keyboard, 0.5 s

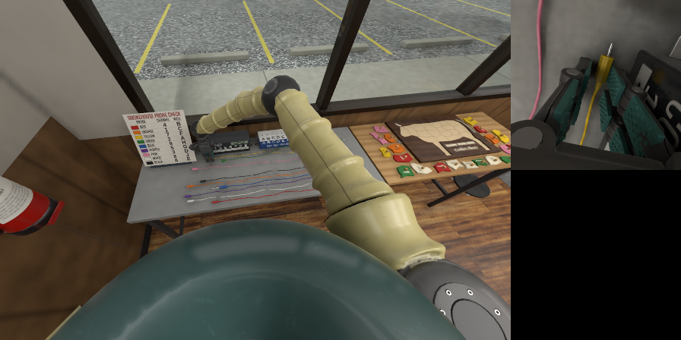R -276 805 650, -1 100 2, -13 -2 99, 21. Base. Head -6 55. Camera 826, 0 82 57, 100 0 0

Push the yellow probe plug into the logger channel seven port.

> d1 f6 s3 k1 x3
